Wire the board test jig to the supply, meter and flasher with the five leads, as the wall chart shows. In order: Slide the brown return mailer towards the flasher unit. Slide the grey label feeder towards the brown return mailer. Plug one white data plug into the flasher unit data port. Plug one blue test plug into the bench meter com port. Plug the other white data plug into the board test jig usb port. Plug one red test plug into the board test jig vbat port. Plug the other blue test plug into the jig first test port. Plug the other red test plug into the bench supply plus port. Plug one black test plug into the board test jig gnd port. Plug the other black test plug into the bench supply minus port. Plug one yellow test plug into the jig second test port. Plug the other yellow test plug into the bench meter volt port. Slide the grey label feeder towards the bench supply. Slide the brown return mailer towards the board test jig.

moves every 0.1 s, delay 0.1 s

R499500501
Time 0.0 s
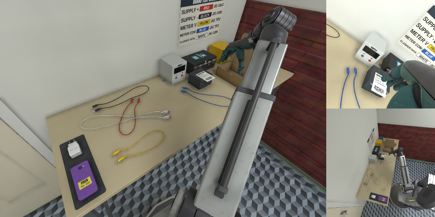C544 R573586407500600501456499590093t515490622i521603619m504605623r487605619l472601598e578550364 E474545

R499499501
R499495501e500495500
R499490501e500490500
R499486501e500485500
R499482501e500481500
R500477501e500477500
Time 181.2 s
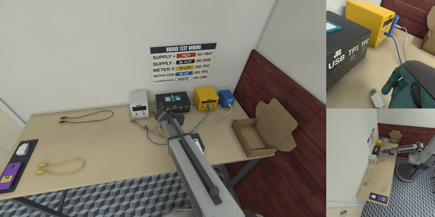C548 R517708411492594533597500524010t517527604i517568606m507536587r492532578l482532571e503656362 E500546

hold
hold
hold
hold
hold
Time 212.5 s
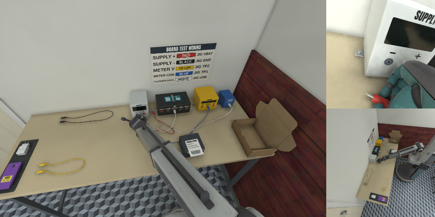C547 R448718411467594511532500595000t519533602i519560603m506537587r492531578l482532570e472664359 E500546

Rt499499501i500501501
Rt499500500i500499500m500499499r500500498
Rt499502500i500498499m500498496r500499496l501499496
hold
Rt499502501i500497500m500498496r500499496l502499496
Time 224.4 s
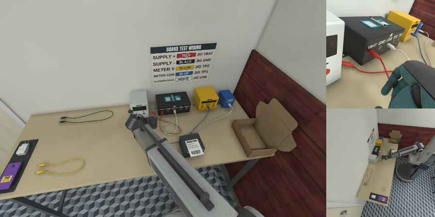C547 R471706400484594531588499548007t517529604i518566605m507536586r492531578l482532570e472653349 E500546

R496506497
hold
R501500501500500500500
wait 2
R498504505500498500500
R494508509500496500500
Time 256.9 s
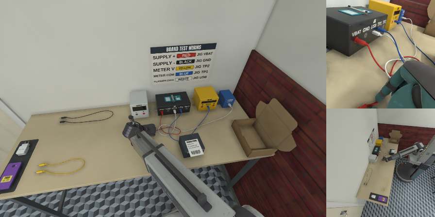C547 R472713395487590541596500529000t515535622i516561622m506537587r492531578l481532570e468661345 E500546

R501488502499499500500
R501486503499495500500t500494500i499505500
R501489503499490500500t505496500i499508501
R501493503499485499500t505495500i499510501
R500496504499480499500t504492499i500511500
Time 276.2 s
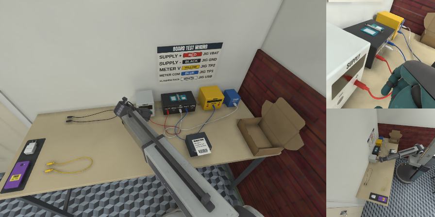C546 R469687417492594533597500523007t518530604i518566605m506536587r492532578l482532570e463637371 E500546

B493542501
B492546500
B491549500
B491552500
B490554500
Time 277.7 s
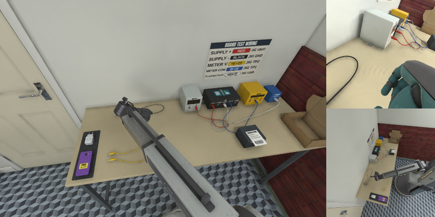C546 R464691414493594533597500523007t518530604i518566605m506536587r492532578l482532570e460641368 E500546

B493537500
B495533500
B496528500
B496522500
B497516500
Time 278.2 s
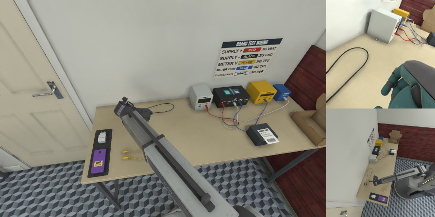C546 R468693415493594533598500522007t518530604i518566605m506536587r492532578l482532570e462643369 E500546

B498510500
hold
hold
hold
hold
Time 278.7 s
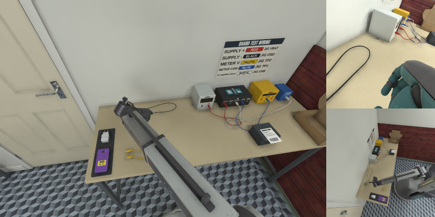C546 R469692414493594533597500523007t518530604i518566605m506536587r492532578l482532570e461642368 E500546

hold
hold
hold
R499501503500497500500
R497502505500492500500
R494503508500487500500
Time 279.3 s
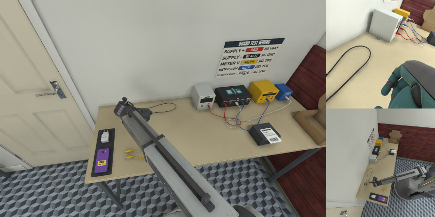C546 R468693414492594533597500524007t518530604i518566605m506536587r492532578l482532570e461643367 E500546

R492504511500482500500
R489505515500477501500
R486505518500473501500
R484505519500469501500
R483504520500467501500
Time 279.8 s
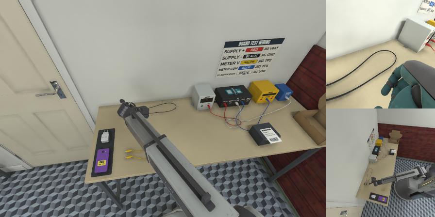C546 R461695420481594528582500558007t517529604i518566605m506536587r492532578l482532570e465644368 E500546

R483503520500467501500
R483503521500467501500
R483504521500467501500
R483506521500467501500
R484509520500469502500
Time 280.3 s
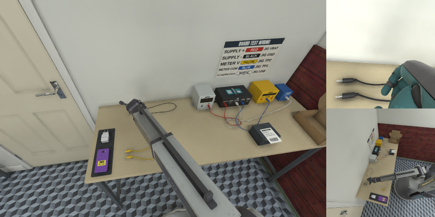C546 R451698430469594511534500594007t517529604i518566605m506536587r492532578l482532570e473646376 E500546

R484511518500471502500
R487511516501476501500
R490510513501481501500
R494508508500486502500
R496505505499491501500
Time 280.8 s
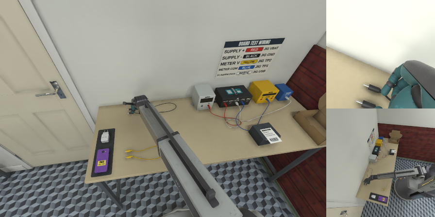C546 R443703438467594497489500599007t517529604i518566605m506536587r492532578l482532570e478652392 E500546

R498502503
R500500501500499501500
hold
hold
hold
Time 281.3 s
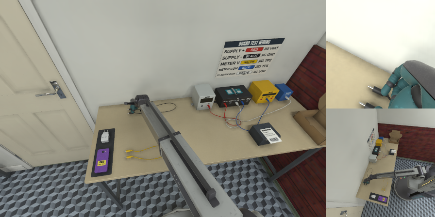C546 R441705440467594492478500598007t517529604i518566605m506536587r492532578l482532570e479653395 E500546

hold
hold
R501500500
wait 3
R498508501500501500500
R496516501500502500500
R496518501
R498516500
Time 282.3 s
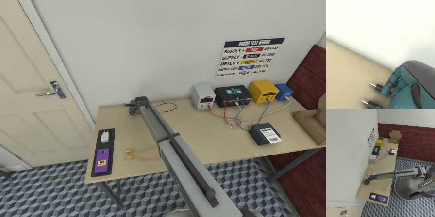C546 R440709440466594493480500598007t517529604i518566605m506536587r492532578l482532570e477656395 E500546

R499514500
R500512500
R501508500
hold
R501503500t500503500i500497500
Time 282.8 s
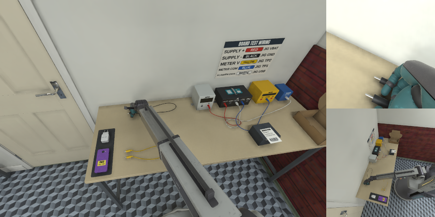C546 R440715440466594494480499598006t518530604i518565604m506536587r492532578l482532570e477662395 E500546

Rt500505500
Ri501496500
Ri500496501
Ri500496500
Rt499502501i500496500
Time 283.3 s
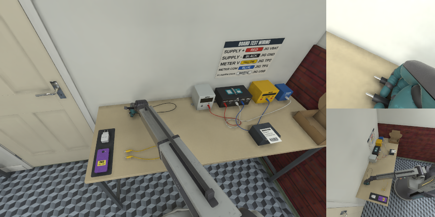C546 R440715440466594493480500598000t518534603i519561604m506536587r492532578l482532570e476662395 E500546

Rt499500501i500500501
Rt499500500i500498499m500500498r500499498l501500499
Rt500501499i501497498m500498496r500499496l502499496
Rt500502499m500498496
Rt500503499i501496498m500498496r500499496l501499496
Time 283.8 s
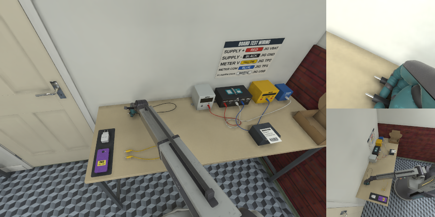C546 R440715440466594493480500598000t518535603i519559603m506536585r492531577l482532569e476662395 E500546

Rm500498496r500499496l501499496
Rm500499496r500499496l501499496
Rm500499496r500499496l501500497
Rm500499496r500499496l501500498
Rm500499496r500499496l500500498
hold
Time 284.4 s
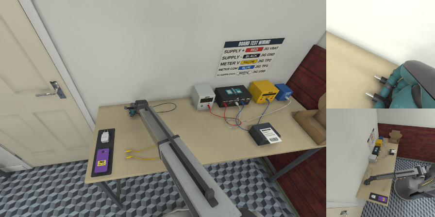C546 R440715440466594493480500598000t519536603i519559603m506533578r492529571l483530562e476662395 E500546

R501499501t499505498i501493497m500501498r500500497l500501500
R501495500t500510495i502488494m500501498l501501500
R501490500i502488493m500500497r500500497l501501499
R501487500t500506496i501493496m501500497r500500496l501500498
R503487500500501500500t501505496i501495497m501500497l500500498
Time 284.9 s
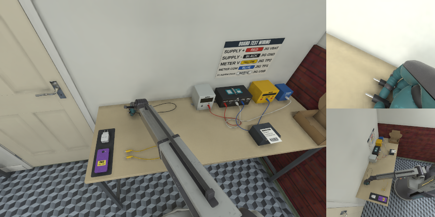C546 R440712440466594493480500598000t518536604i520557603m507533573r492529567l483531559e477660395 E500546

R506489499500502500500r500500497
R513491497500505500500r500500497
R523493496500508499500t500504497
R535493493500512499500
R546492491500516499500t500505496i501493496
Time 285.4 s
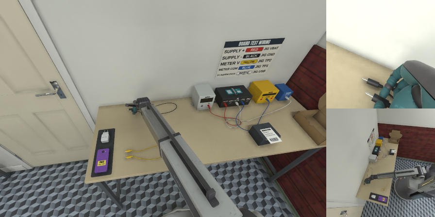C546 R445708438466594496487500599000t519537604i519558604m507533570r492529564l483531557e480655392 E500546

R553490489500519499500
R557489488500521499500t500507496i502492496
R560489488499522498500t500508495i502491495
R560490488499522498500t500510494i502490494
R559490488500522498500t500511492i501488492
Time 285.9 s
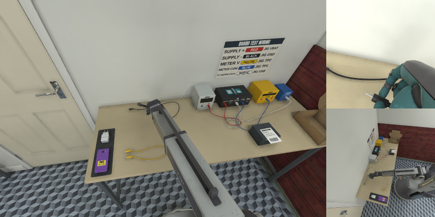C546 R477702432468595508526500597000t519537604i520558604m507533570r492529564l483531557e496650379 E500546

R559489488500522498500t501513491i501487491
R560489488499522498500i500488492
R559489488499522498500
R559489489499522498500i502489494
R559490489499522499500
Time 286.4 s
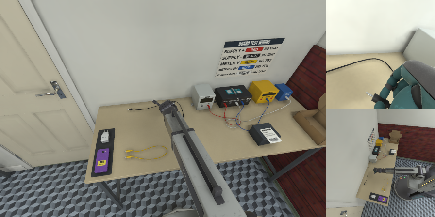C546 R508696426476595519562500578000t518537604i519557603m507533570r492529564l483531557e512644370 E500546

R559490489499521499500
R559490489499521498500
R560492492498519499500
R560496497498515500500
R561501502498512501500
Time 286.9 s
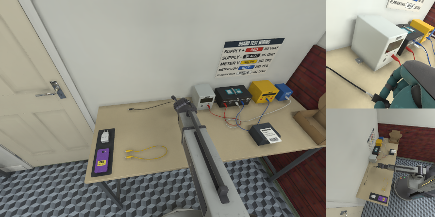C546 R541691421484596525586501551000t518537604i519557603m507533570r492529564l483531557e528639367 E500546

R561503505498510501500
R562504506498508502500
R562504507498507502500
R561504507499507502500
R561504507499507502500
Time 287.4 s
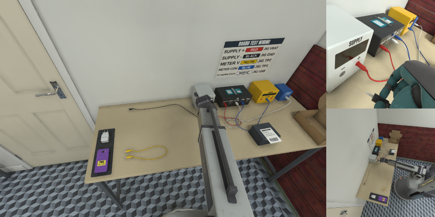C546 R574692424484596524593507536000t518537604i519557603m507533570r492529564l483531557e553639373 E500546

R561504506499508502500
R561504506499508502500
R560503507499507502500
R560503507499507502500
R558504506499507502500
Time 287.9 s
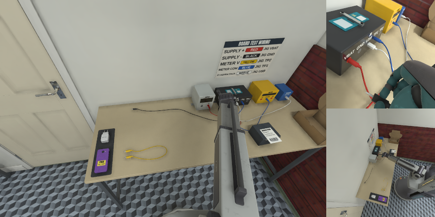C546 R607694427482595524597512523000t518537604i519557603m507533570r492529564l483531557e580640380 E500546

R554504505499507502500
R544502504499506501500
R530501503500504500500
R517501502500502500500t502511491i502491495
Rt501507494i501495498m500500499l501500500
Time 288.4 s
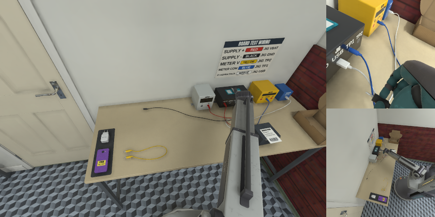C546 R630696429481595525598516513000t518537604i519557603m507533570r492529564l483531557e602641387 E500546

R501500501t500505495i500496499
Ri500495498
hold
Ri501494496r499500499
hold
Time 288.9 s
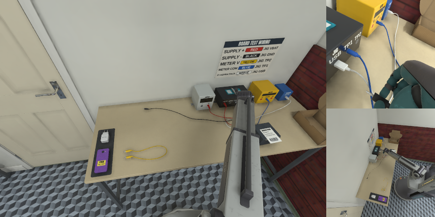C546 R631696429482595525598516513000t519537603i519559605m508533570r493529564l483531556e603641387 E500546

R499500501
hold
hold
hold
R499505505500498500500t500507495i502491495m499500500
R498510511501496500500t500508495i502490495
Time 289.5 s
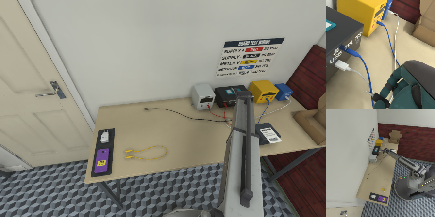C546 R630696430482595525598516513000t519537603i519559604m508533570r492529564l483531556e603641387 E500546

R497515517501495500500
R496517520501494501500
R496515521501495501500
R497509519501497500500t500511493i502489493
R497504517500498500500t500510493i502490494
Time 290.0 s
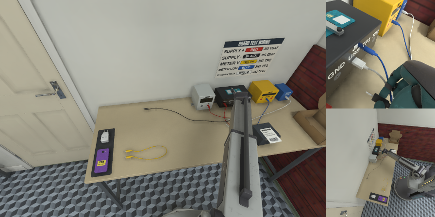C546 R629703438479595524596516522000t519537603i519558604m507533570r492529564l483531556e604648394 E500546

R498502514500499500500t501508494i502491495
R499500508t501508494
hold
hold
hold
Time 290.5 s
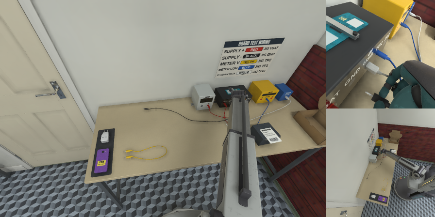C546 R628705444478595524596516524000t519537603i520558604m507533570r492529564l483531556e604649399 E500546

hold
R500501505500501500500
R499501509500502500500
R499501510500503500500
R499500510
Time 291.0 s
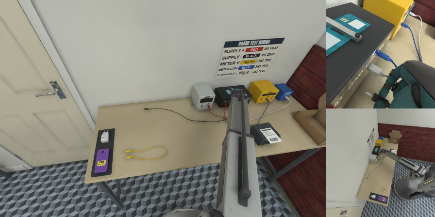C546 R627705446479595525596516521000t519537603i520558604m507533570r492529564l483531556e603649401 E500546

R499500509500501499500
R499500508
R499500508
R499500507
R499500505
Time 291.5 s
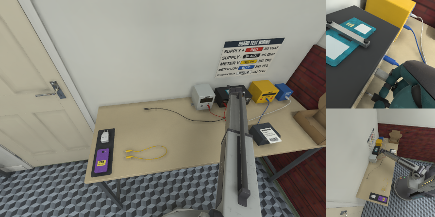C546 R627705451480595525597515520000t519537603i520558604m507533570r492529564l483531556e603649406 E500546

R499500503
hold
Rt501510493i501490494
R500500501t501512492i501488493
Rt500510493i500490494
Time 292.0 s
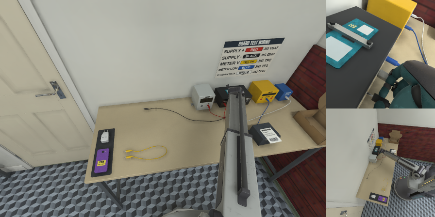C546 R627705452480595525597515520000t519537603i521558604m507533570r492529564l483531556e602649407 E500546

Rt501513491i501487492
R500500503i502488493
R500500504t501509494i502492496
R499500505t502511492i502490494
R498500505t502513491i502488492
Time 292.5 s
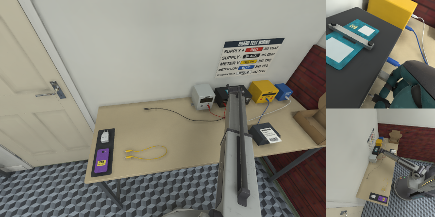C546 R627705453480595525597515520000t518537604i520558604m507533570r492529564l483531556e602649408 E500546

R498501506t503515489i503486490
R499501505t502517487i503484489
R498500506t503519486i504483488
R498500507t503520485i504483488
R498501508
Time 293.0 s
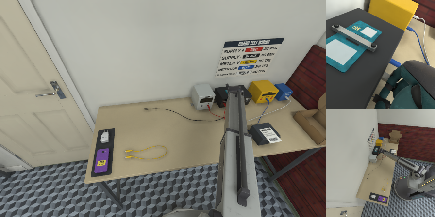C546 R626705454480595525597515520000t517537604i519557603m507533570r492529564l483531556e602649409 E500546

R497501508
hold
hold
hold
R500501502
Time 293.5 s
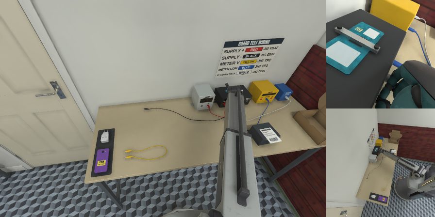C546 R626705455480595525597515520000t517538604i519557603m507533570r492529564l483531556e602649411 E500546

R500501501t505519483
R501501500
R501501499
hold
hold
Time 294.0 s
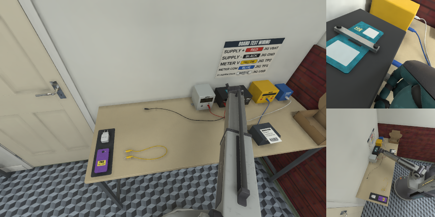C546 R626705455480595525597515520000t519538604i519557603m507533570r492529564l483531556e602649410 E500546

R500500501
R500500502t503517488i503487492l500500501
Rt501506496i501495498r500500499l500500501
Rt500499500i500501500r501500500l501500500
Rr501500500l501500500
Rt501499500r499500500
Rt501499500i500501500r499500500
Rt501497499i500502500
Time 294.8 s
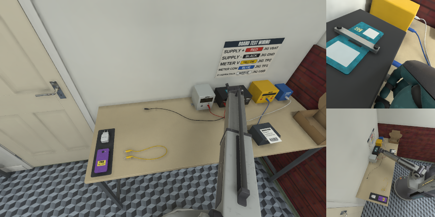C546 R626705455480595525597515520000t518536605i519559603m507533570r492529564l483531556e602649410 E500546

Rt500495500i499504500
Rt500495501
Rt500498500i500502501m500500504r500500503l500500503
R500499500t499501499i500500501m500501505r500499505l500500508
R500493499r500499505
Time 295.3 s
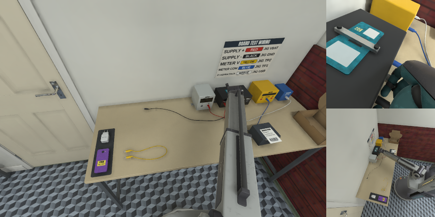C546 R626705455480595525597515520002t519531605i519563604m507533572r492528566l483531558e602649410 E500546

R500486497t499499500i499502501m500500507r500500503l500500504
R501483492501500499500t499497500i499503500m500500508r499503506l500500502
R502483487502500496500t500498500m500501507l500501502
R502483480504500493500t500499500r499502505l500501502
R502485476505501492500m500501503r500501504l500502507
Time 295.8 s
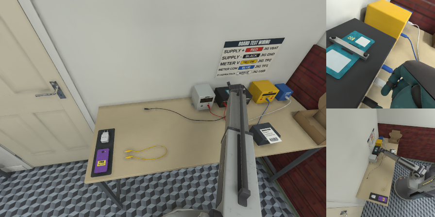C546 R627698452482595527597512520004t517530604i518565605m507533581r492530574l482531564e601644406 E500546

R503489479505501493500m500501503
R502493486504500495500m500501503
R501496493502500497500m500501502
Rm500501502
Rm500502501
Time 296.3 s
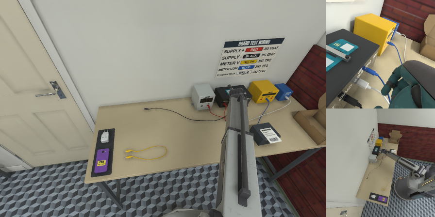C546 R628692443493594534598500520005t518530604i518566605m507535585r492531579l482532570e597642393 E500546

hold
R498501500
R489501498
R478502496500499500500
R463503493500497500500
R450503491499496500500
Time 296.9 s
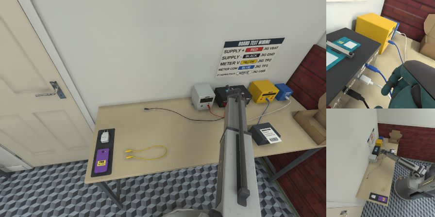C546 R623693442493594534598500520006t518530604i518566605m507537586r492531579l482532570e593643392 E500546

R443503491499495500500
R439504493500494500500
R439505494500493500500
R439504495500493501500
R439503497500492501500
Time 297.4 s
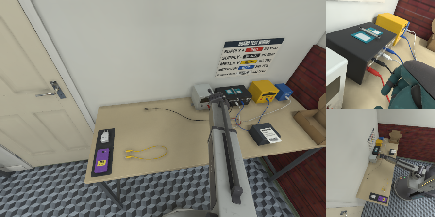C546 R593695437490594533595499530006t518530604i518566605m507537586r492531579l482532570e568644385 E500546

R439503499499491501500
R439503501499489501500
R439502503500489501500
R439502504500489501500
R439503504500488500500
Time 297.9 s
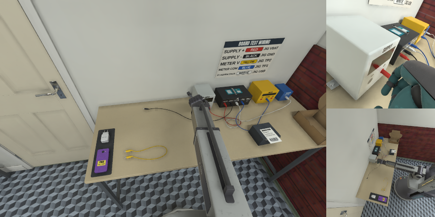C546 R559696436485594530589500546006t518530604i518566605m507537586r492531579l482532570e544645380 E500546

R439503504500487500500
R439502505500486501500
R439503507500485501500
R440504508499484501500
R440505509499481501500
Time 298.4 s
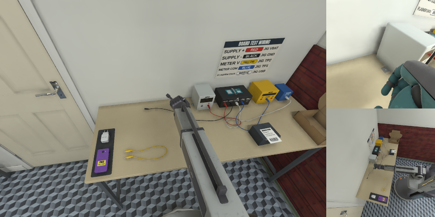C546 R525697438478594526575499566006t518530604i518566605m507537586r492531579l482532570e522646380 E500546

R441506511500478501500
R442507514500475501500
R443508516500472502500
R448508517500471502500
R455508517500473501500
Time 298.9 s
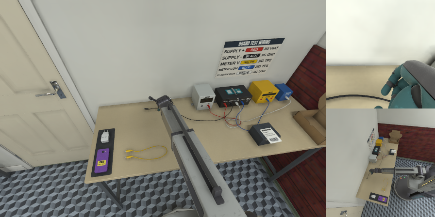C546 R492701443470594514541500591006t518530604i518566605m507537586r492531579l482532570e506649386 E500546

R463506514500477501500
R471505512500481502500
R481503509501486502500
R489501506501491501500
R496500503
